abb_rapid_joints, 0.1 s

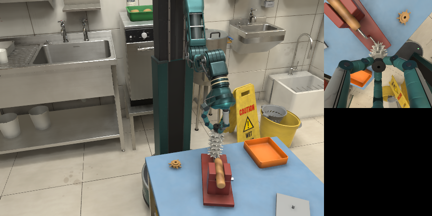R joints 17 29 87 7 -76 170, 596 -145 1034, 1 -1 -100, -99 11 -1, 25, tips 0 -20 152, 19 11 152, -18 10 151. Torso joints 830. Base. Camera 1275 -638 1591, -80 33 -50, 39 92 -2
MoveAbsJ [17.5,29.4,86.8,7.2,-75.6,169.7], vmax, fine, tool0;
g_MoveTo 24.6;
Set_thumb [0.0,-19.7,151.9];
Set_index [18.7,10.8,151.9];
Set_middle [-17.8,10.3,151.4];
Set_torso [829.9];
Set_base [0.0,0.0,0.0];

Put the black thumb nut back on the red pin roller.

MoveAbsJ [17.5,29.2,87.2,7.4,-75.9,169.5], vmax, fine, tool0;
g_MoveTo 10.5;
Set_thumb [0.0,-16.2,150.9];
Set_index [13.7,7.8,149.9];
Set_middle [-12.8,8.8,149.9];
Set_base [0.1,0.0,0.0];
